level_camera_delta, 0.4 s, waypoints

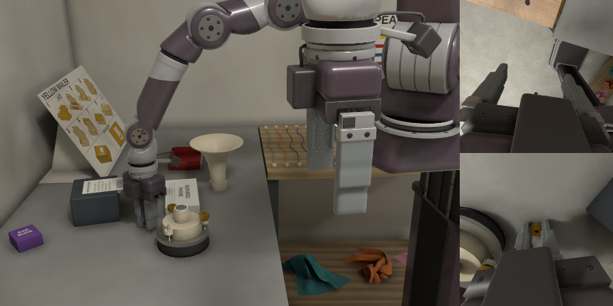R -210 561 1027, -1 100 0, -78 0 62, 20. L 99 204 455, 1 100 0, -9 0 100, 94. Base. Camera 1399, -1 36 93, 100 3 0

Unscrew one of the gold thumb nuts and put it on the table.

R500501500500500500515 L500500500500500501500 B500500500
